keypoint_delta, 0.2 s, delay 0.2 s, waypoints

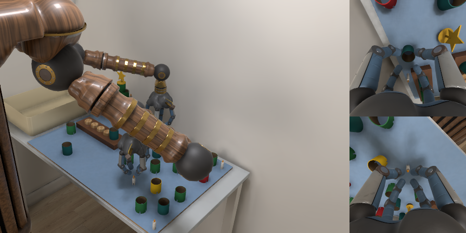R -108 930 1134, 0 100 0, -62 0 78, 27, tips 0 -24 179, 23 0 179, 0 23 179, -24 0 179. L -20 930 1521, 0 100 0, -17 0 -99, 56, tips 0 37 179, 38 0 179, 0 -38 179, -37 0 179. Base. Camera 1021, 3 50 86, 100 -7 0

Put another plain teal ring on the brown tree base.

R500499500497501503503501497t500500500i500500500m500500500r500500500 L499501501502500495502501504t500500500i501500501m500499501r500500500 B500500500
